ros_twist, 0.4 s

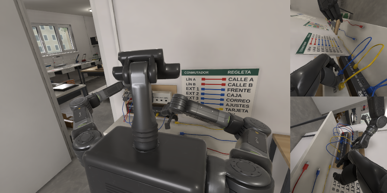R 461 41 1025, 60 -22 -77, 34 94 0, 9, tips 16 30 124, 16 63 125, 6 44 74, -10 41 66, -21 39 60. L 622 245 1047, 61 -3 -80, 2 100 -2, 2, tips 15 -36 124, 16 -60 126, 6 -45 62, -10 -43 56, -22 -42 51. Base. Camera -254 -143 1456, 84 40 -36, 40 -91 -10

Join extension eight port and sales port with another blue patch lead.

right_twist: {linear: {x: 0.000, y: 0.000, z: 0.000}, angular: {x: 0.00, y: 0.00, z: 0.00}}
right_gripper: {position: 0.008}
right_thumb: {thumb_x: 0.000, thumb_y: 0.000, thumb_z: 0.000}
right_index: {index_x: 0.000, index_y: 0.000, index_z: 0.000}
right_middle: {middle_x: 0.000, middle_y: 0.000, middle_z: 0.000}
right_ring: {ring_x: 0.000, ring_y: 0.000, ring_z: 0.000}
right_little: {little_x: 0.000, little_y: 0.000, little_z: 0.000}
left_twist: {linear: {x: 0.024, y: -0.008, z: -0.004}, angular: {x: 0.00, y: -0.01, z: -0.02}}
left_gripper: {position: 0.000}
left_thumb: {thumb_x: 0.000, thumb_y: 0.000, thumb_z: 0.000}
left_index: {index_x: 0.002, index_y: 0.000, index_z: -0.003}
left_middle: {middle_x: 0.000, middle_y: 0.000, middle_z: 0.000}
left_ring: {ring_x: 0.000, ring_y: 0.000, ring_z: 0.000}
left_little: {little_x: 0.000, little_y: 0.000, little_z: 0.000}
cmd_vel: {linear: {x: 0.000, y: 0.000}, angular: {z: 0.000}}
